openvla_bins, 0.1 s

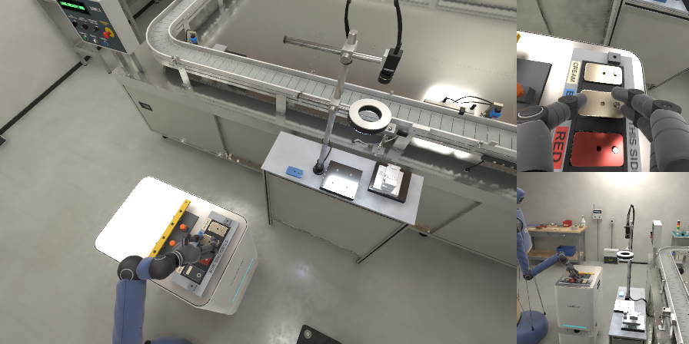R -219 294 1125, 41 -10 91, 89 26 -38, 45, tips 0 -36 175, 15 22 175, -15 40 178. Base. Camera 1111, -7 -50 -86

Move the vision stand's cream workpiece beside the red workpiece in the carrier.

128 127 127 128 128 128 50 128 128 128 128 128 128 128 128 128 128 128 128
